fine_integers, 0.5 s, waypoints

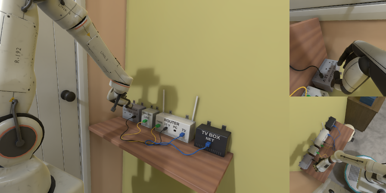R 647 45 950, 76 -12 -64, 16 99 0, 9, tips 24 45 154, 25 89 156, 9 62 105, -14 57 94, -31 55 84. Base. Camera -111 -432 1228, 88 41 -23, 44 -90 5
64745,4474,94987,1856,22560,-838,856,2435,4525,15414,2485,8860,15637,923,6163,10482,-1388,5720,9389,-3068,5547,8426,0,0,0

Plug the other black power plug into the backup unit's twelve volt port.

done
